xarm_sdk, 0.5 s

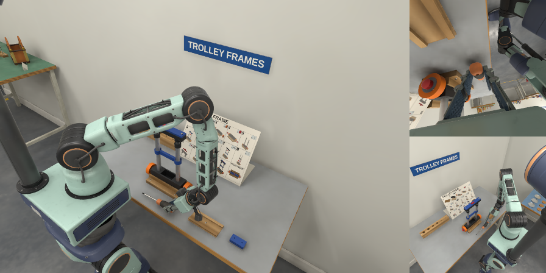R 285 -115 42, 1 64 -77, -100 1 0, 32. Base. Camera -261 -598 974, 69 41 -60, 55 -83 6
arm.set_servo_cartesian([285.3, -115.3, 42.4, -179.7, 40.1, -90.3])
arm.set_gripper_position(195)
base.move(0.0, 0.0, 0.0)

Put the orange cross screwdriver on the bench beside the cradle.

arm.set_servo_cartesian([284.9, -116.9, 28.6, -179.6, 39.4, -90.3])
arm.set_gripper_position(166)
base.move(0.0, 0.2, 0.0)
